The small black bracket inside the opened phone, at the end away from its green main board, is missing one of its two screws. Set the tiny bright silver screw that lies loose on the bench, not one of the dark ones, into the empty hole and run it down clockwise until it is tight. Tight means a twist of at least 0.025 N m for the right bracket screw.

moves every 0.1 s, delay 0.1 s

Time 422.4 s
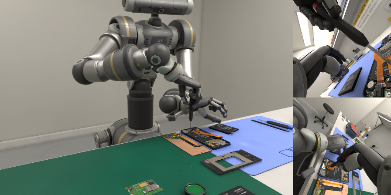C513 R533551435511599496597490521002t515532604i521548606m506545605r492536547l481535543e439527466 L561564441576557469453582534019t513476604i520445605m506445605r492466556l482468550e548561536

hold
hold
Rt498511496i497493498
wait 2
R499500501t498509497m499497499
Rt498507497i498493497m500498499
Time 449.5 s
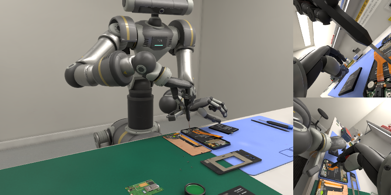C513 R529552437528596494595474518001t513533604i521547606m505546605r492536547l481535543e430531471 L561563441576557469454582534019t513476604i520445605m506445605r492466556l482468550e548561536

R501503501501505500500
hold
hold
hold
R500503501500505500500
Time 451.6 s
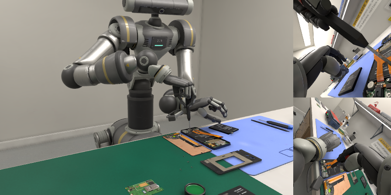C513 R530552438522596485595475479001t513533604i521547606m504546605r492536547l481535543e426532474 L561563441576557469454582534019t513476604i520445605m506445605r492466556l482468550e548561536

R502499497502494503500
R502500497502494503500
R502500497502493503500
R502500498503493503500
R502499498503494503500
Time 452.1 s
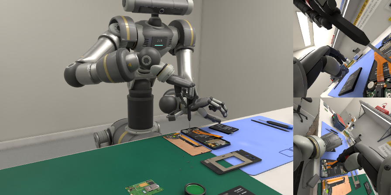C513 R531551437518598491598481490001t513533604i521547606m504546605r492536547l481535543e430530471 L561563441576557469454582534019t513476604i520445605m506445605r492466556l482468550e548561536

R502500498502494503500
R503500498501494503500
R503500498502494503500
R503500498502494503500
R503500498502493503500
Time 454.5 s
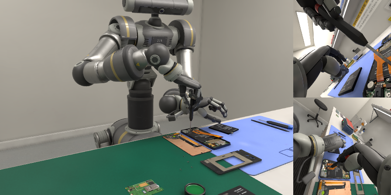C513 R533551435510599500599490508001t513533604i521547606m504546605r492536547l481535543e439528466 L561564441576557469454582534019t513476604i520445605m506445605r492466556l482468550e548561536

R500504500
hold
R500503500500500501500
Re498497499
hold
hold
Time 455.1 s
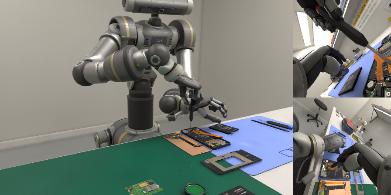C513 R533552435510599500599490508001t513533604i521547606m504546605r492536547l481535543e439528466 L561564441576557469453582534019t513476604i520445605m506445605r492466556l482468550e548561536

hold
R498503499501500499500
R497503498502500497500
R496504497503500496500
R497504498503499497500
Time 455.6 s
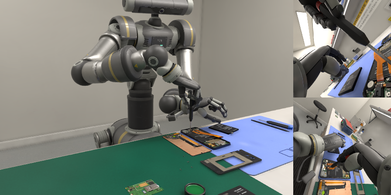C513 R533552435513599501599487507001t513533604i521547606m504546605r492536547l481535543e438528467 L561564441576557469454582534019t513476604i520445605m506445605r492466556l482468550e548561536

R498503499502495499500
R500503499501491500500
R501503499500489500500
R501503500500489500500
R500503500500492500500
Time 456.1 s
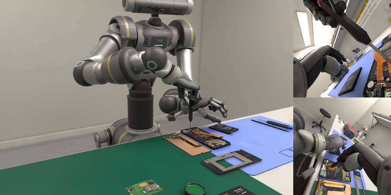C513 R532552434515599505597484520001t513533604i521547606m504545605r492536547l481535543e440528466 L561564441576557469454582534019t513476604i520445605m506445605r492466556l482468550e548561536

hold
hold
hold
R501503502499503502500
R501503503498505503500
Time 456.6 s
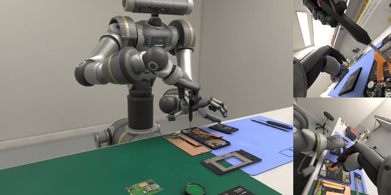C513 R532552434515599506596484524001t513533604i521547606m504545605r492536547l481535543e442528466 L561563441576557469453582534019t513476604i520445605m506445605r492466556l482468550e548561536

R501503504497506503500
R501503503498506503500
R501503502499507502500
R500503501499506501500
R500503501500498500500
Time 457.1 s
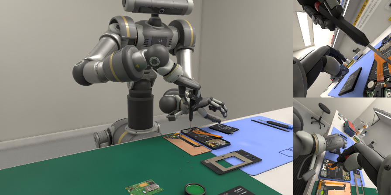C513 R533552435511599501599489513001t513533604i521547606m504546605r492536547l481535543e440528466 L561564441576557469453582534019t513476604i520445605m506445605r492466556l482468550e548561536

R500503500500490500500
R500503500500498501500
R500503500500508501500
R499503501500501500500
R500503500500491500500
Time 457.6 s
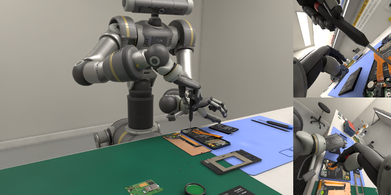C513 R533552435511599500599489513001t513533604i521547606m504546605r492536547l481535543e439528466 L561563441576557469454582534019t513476604i520445605m506445605r492466556l482468550e548561536

R501503499500494500500
R500503500501503500500t499512495m500495498
hold
R499503501500502501500
R500503500
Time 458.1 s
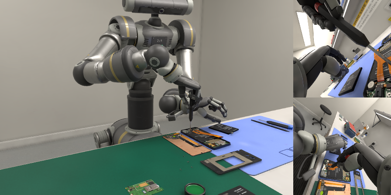C513 R533552435512599502598488517001t513533604i521547606m504546605r492536547l481535543e440528466 L561563441576557469454582534019t513476604i520445605m506445605r492466556l482468550e548561536

hold
hold
hold
R500503501500502500500
R499503501499504500500
R499503500499508500500t501511496
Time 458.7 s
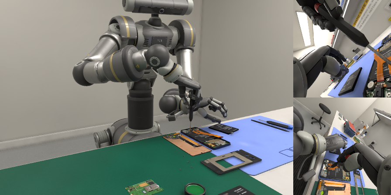C513 R533552435511599501598489514001t512533604i521547606m504546605r492536547l481535543e440528466 L561563441576557469453582534019t513476604i520445605m506445605r492466556l482468550e548561536

R500503500500509500500e493498501
R500503500500496501500
R500503500500485501500
R500503500500497500500
R500503501500512500500
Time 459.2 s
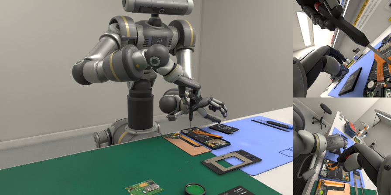C513 R533552435511599500598489517001t513533604i521547606m504546605r492536547l481535543e439527466 L561564441576557469453582534019t513476604i520445605m506445605r492466556l482468550e548561536

R499503501500502500500
R500503500500487500500
R501503499500491501500
R500503500500504501500
hold
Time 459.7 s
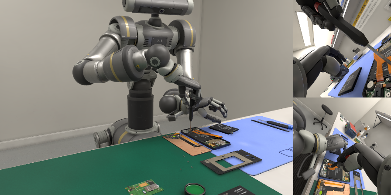C513 R533552435511599500598489518001t513533604i521547606m504546605r492536547l481535543e440527466 L561564441576557469453582534019t513476604i520445605m506445605r492466556l482468550e548561536

R499503500501503500500
hold
R500503501
hold
hold
hold
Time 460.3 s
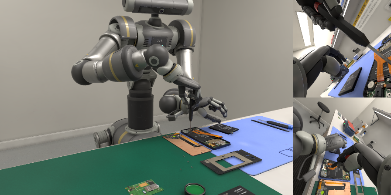C513 R533552435511599500599489513001t513533604i521547606m504546605r492536547l481535543e439527466 L561563441576557469454582534019t513476604i520445605m506445605r492466556l482468550e548561536

R500503501499502501500
R501503501499505501500
R500503501500507500500
R500503500500507500500
hold
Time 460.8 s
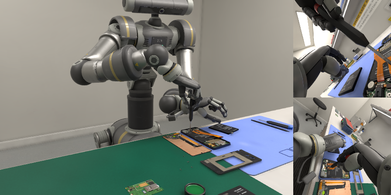C513 R533552436511599498599489505001t513533604i521547606m504546605r492536547l481535543e438527467 L561563441576557469454582534019t513476604i520445605m506445605r492466556l482468550e548561536

R500503500500494501500
R500503500500485501500
R500503499501486500500
R500503500501492500500
R499503501500505500500
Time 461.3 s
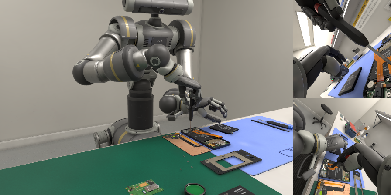C513 R533552435511599500598489519001t513533604i521547606m504545605r492536547l481535543e440527466 L561564441576557469453582534019t513476604i520445605m506445605r492466556l482468550e548561536

R500503501500515500500e489498503
R499503501500514500500
R500503500500508501500
R500503500500499501500
R500503500500491500500
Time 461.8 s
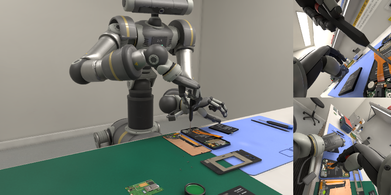C513 R533552435511599498599489503001t513533604i521547606m504546605r492536547l481535543e437527467 L561563441576557469454582534019t513476604i520445605m506445605r492466556l482468550e548561536

R500503500500492500500
hold
hold
hold
R500503500501496501500
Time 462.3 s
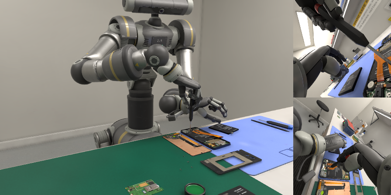C513 R533552435511599498599489511001t513533604i521547606m504546605r492536547l481535543e438527466 L561563441576557469454582534019t513476604i520445605m506445605r492466556l482468550e548561536

R500503500501494501500
R500503500500498501500
R499503501500504501500
R499503501500506500500
R500503501500504500500
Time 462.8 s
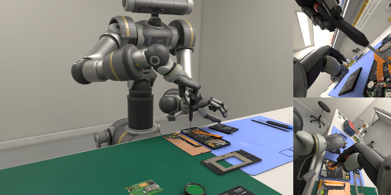C513 R533552435510599499599490512001t513533604i521547606m504546605r492536547l481535543e439526466 L561563441576557469454582534019t513476604i520445605m506445605r492466556l482468550e548561536

R500503500500494501500
R500503500500485501500
R501503500500486500500
R500503500500493500500
R499503500500505501500
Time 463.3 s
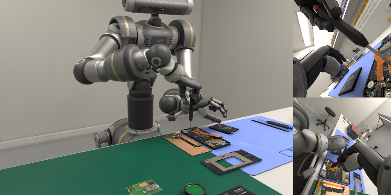C513 R533552436511599500596490525001t513533604i521547606m504545605r492536547l481535543e441526465 L561564441576557469454582534019t513476604i520445605m506445605r492466556l482468550e548561536

R500503500501515501500
R500503500500514500500
R499503500500508500500
R500503500500498500500
R500503500500491500500
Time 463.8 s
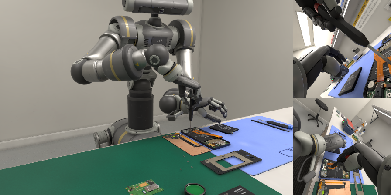C513 R533552435510599499599490509001t513533604i521547606m504546605r492536547l481535543e438527466 L561563441576557469454582534019t513476604i520445605m506445605r492466556l482468550e548561536

R500503500500492500500
hold
hold
hold
R500503500501502500500
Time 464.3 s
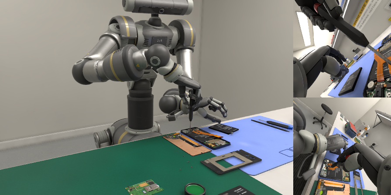C513 R533552435511599499598489518001t513533604i521547606m504546605r492536547l481535543e439527466 L561563441576557469454582534019t513476604i520445605m506445605r492466556l482468550e548561536

R499503500501504499500
R499503500500506499500
R499503500500507500500
R500503500500507500500
R500503500500505500500e495498500
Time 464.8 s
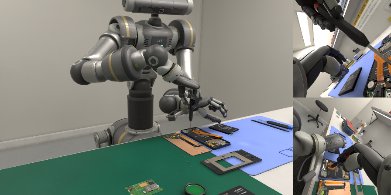C513 R533552435512599499599488509001t513533604i521547606m504546605r492536547l481535543e438527466 L561563441576557469453582534019t513476604i520445605m506445605r492466556l482468550e548561536

R500503500500495501500
R500503500500485501500
R500503500500485500500
R500503500500492500500
R500503500500505501500
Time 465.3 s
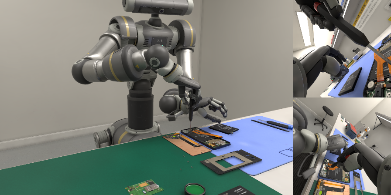C513 R533552435512599500597488522001t513533604i521547606m504545605r492536547l481535543e439526465 L561563441576557469454582534019t513476604i520445605m506445605r492466556l482468550e548562536

R500503501501515500500
R499503501501514500500
R499503501500508500500
R500503500500498501500
R500503500500491501500
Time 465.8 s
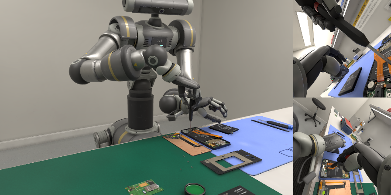C513 R533552435512599498599488506001t513533604i521547606m504546605r492536547l481535543e436527466 L561563441576557469453582534019t513476604i520445605m506445605r492466556l482468550e548562536

R501503500500492500500
R500503500
hold
hold
R499503500500500500500
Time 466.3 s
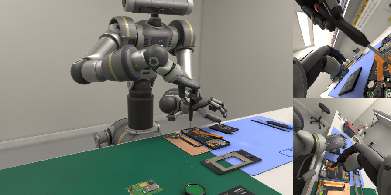C513 R533552435512599499598488515001t513533604i521547606m504546605r492536547l481535543e438527466 L561563441576557469454582534019t513476604i520445605m506445605r492466556l482468550e548562536

R499503500500501499500
R499503500500503499500
R500503501500506500500
R500503501500507500500
hold
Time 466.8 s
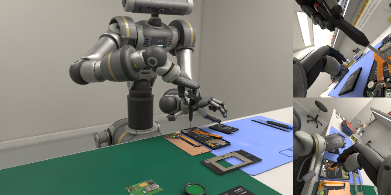C513 R533552435514599498599487509001t513533604i521547606m504546605r492536547l481535543e437527467 L561563441576557469454582534019t513476604i520445605m506445605r492466556l482468550e548562536

R500503499500494501500
R500503499500485501500
R500503500501486500500
R500503500500492500500
R500503500500505500500
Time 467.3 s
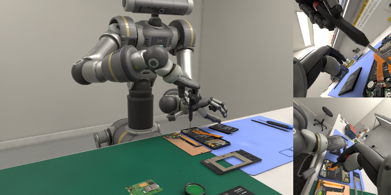C513 R532552435514599500597486522001t513533604i521547606m504545605r492536547l481535543e439527466 L561564441576557469454582534019t513476604i520445605m506445605r492466556l482468550e548562536

R500503501500515501500
R499503501500514501500e489497503
R500503500500508500500
R500503500501499500500
R500503500501491500500
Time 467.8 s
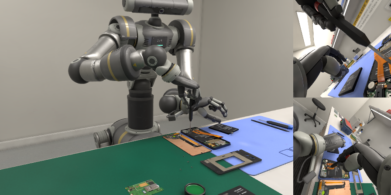C513 R533552435514599498599487506001t513533604i521547606m504546605r492536547l481535543e436526467 L561563441576557469454582534019t513476604i520445605m506445605r492466556l482468550e548561536

R500503500500492500500
hold
hold
hold
R501503499501500502500
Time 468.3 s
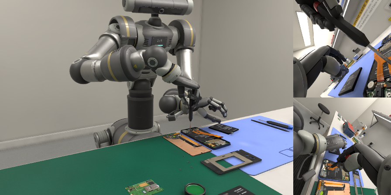C513 R532552435514599499598486514001t513533604i521547606m504546605r492536547l481535543e437526466 L561563441576557469454582534019t513476604i520445605m506445605r492466556l482468550e548561536

R501503499502501502500
R501503500501503501500
R500503500501506501500
R500503500500507501500
R500503500500505500500
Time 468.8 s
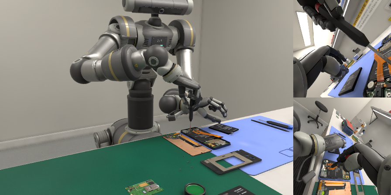C513 R533552435512599500599488508001t513533604i521547606m504546605r492536547l481535543e437526466 L561563441576557469454582534019t513476604i520445605m506445605r492466556l482468550e548561536

R499503500500494500500
R500503500500484501500
R501503500500485501500
hold
R499503500500505500500
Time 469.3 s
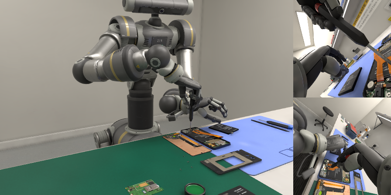C513 R533552435512599501597488522001t513533604i521547606m504545605r492536547l481535543e440526465 L561564441576557469453582534019t513476604i520445605m506445605r492466556l482468550e548561536

R499503500501515500500
R499503501501515500500
R500503501500508500500
R500503500500498500500
R500503500500491501500
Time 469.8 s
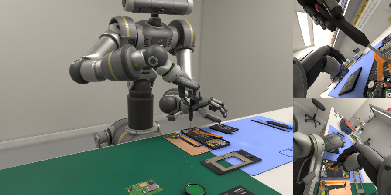C513 R533552435512599500599488506001t513533604i521547606m504546605r492536547l481535543e437526466 L561563441576557469454582534019t513476604i520445605m506445605r492466556l482468550e548561536

R500503500500492501500
hold
hold
R500503500500499500500
R500503501500498500500
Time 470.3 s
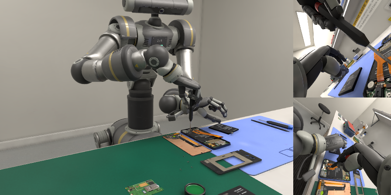C513 R533552435512599501598488514001t513533604i521547606m504546605r492536547l481535543e438526466 L561563441576557469454582534019t513476604i520445605m506445605r492466556l482468550e548561536

R500503501500501501500
R500503501500505501500
R500503500500507500500
hold
R499503500500494500500
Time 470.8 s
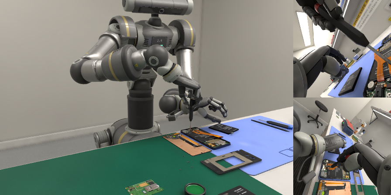C513 R533552435512599500599488509001t513533604i521547606m504546605r492536547l481535543e437526466 L561563441576557469454582534019t513476604i520445605m506445605r492466556l482468550e548561536

R500503500500485501500
R500503499500486501500e510497495
R500503500500492500500
R499503500500505500500
R500503501500515500500
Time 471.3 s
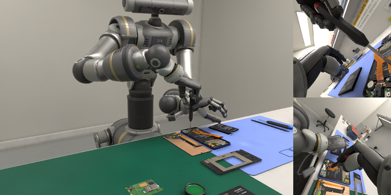C513 R533552435512599501596488524001t513533604i521547606m504545605r492536547l481535543e440525465 L561564441576557469453582534019t513476604i520445605m506445605r492466556l482468550e548561536

R500503501500514500500
R500503501501508501500
R500503500501499501500
R500503500500491500500
R500503500500492500500
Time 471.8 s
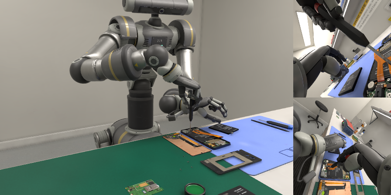C513 R533552435512599500599488512001t513533604i521547606m504546605r492536547l481535543e437526466 L561563441576557469454582534019t513476604i520445605m506445605r492466556l482468550e548561536

hold
hold
R500502500499500500500
R500502500499502500500
R499502501499506500500
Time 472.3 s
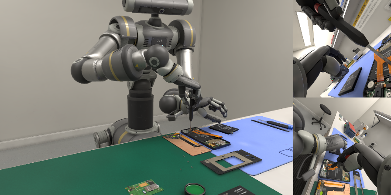C513 R533552435512599500598488516001t513533604i521547606m504546605r492536547l481535543e438526465 L561564441576557469453582534019t513476604i520445605m506445605r492466556l482468550e548561536

R499502501500509500500
R499502500500509500500
R500502500500506500500
R500502500500492501500
R500502500500479501500
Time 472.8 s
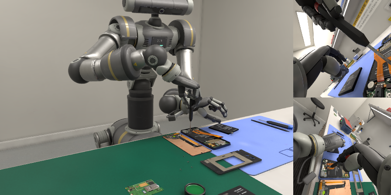C513 R533552435512599498599488505001t513533604i521547606m504546605r492536547l481535543e436526466 L561563441576557469454582534019t513476604i520445605m506445605r492466556l482468550e548561536

R501502499500480500500
hold
R500502501500507500500
R500502501500520500500e485497504
R499502501500519500500
